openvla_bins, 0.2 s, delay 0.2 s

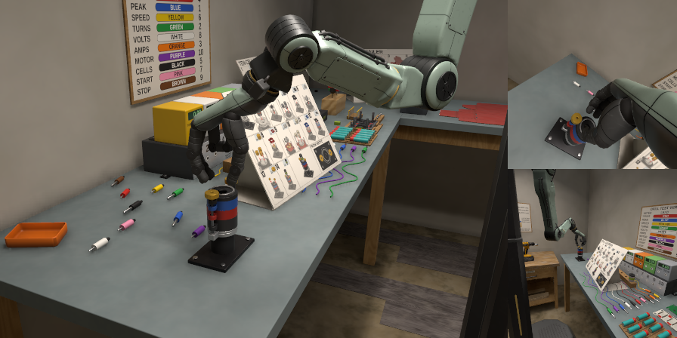R -63 9 792, -1 94 33, -91 -15 40, 32, tips 19 30 149, 31 82 150, 8 82 150, -13 48 80. Base. Camera 443, 1 -94 -34

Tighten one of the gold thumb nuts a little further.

131 135 138 129 125 127 71 128 128 128 128 128 128 128 128 128 128 128 128 128 128 128
